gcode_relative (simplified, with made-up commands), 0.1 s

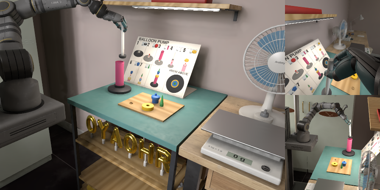R 537 -92 1213, 71 6 -70, 8 -100 0, 8, tips 14 26 104, 18 45 105, 3 46 106. Base. Camera -267 -778 1300, 76 53 -38, 58 -81 5

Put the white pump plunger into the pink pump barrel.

G91 G1 X1.9 Y4.3 Z-5.8 A0.0 B0.2 C0.9 S0.0
M100 (thumb) -1.0 -0.9 0.5
